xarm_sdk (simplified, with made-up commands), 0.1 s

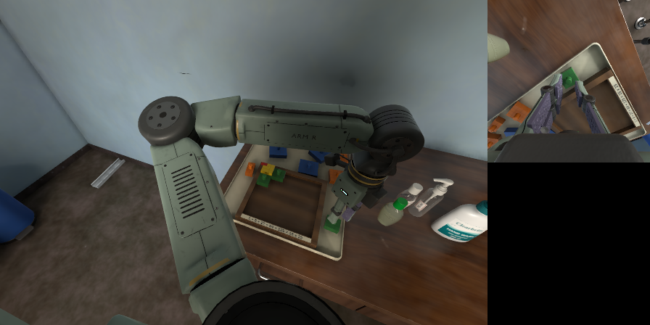R 551 -103 65, 0 0 -100, -77 63 0, 23. Base. Camera 231 27 517, 65 23 -73, 34 -94 0
arm.set_servo_cartesian([551.1, -102.7, 65.2, -179.9, 0.0, -129.4])
arm.set_gripper_position(161)
base.move(0.0, 0.0, 0.0)

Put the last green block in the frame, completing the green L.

arm.set_servo_cartesian([551.1, -102.7, 58.2, -179.9, 0.0, -129.4])
base.move(0.0, -0.1, 0.0)
